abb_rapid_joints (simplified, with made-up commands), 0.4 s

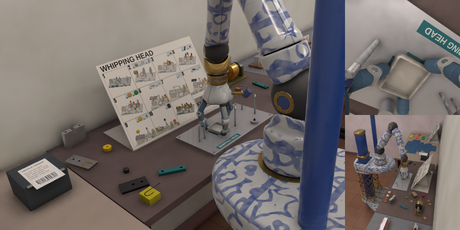R joints 4 26 -19 129 19 28 -130, 385 -126 25, 0 1 -100, -1 100 1, 55, tips 0 -27 146, 34 20 146, -34 20 146. Torso joints 501. Base. Camera -268 647 581, 67 -59 -45, -69 -71 -9
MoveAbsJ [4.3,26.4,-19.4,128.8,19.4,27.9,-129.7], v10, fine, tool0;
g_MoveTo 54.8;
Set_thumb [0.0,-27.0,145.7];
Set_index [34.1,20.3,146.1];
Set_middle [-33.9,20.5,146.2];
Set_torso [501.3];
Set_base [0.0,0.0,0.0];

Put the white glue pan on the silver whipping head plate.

MoveAbsJ [4.5,26.5,-19.2,128.8,19.5,27.9,-129.9], v10, fine, tool0;
g_MoveTo 59.0;
Set_thumb [0.0,-28.6,145.7];
Set_index [35.3,21.0,146.2];
Set_middle [-35.2,21.2,146.3];
Set_base [0.0,0.1,0.0];
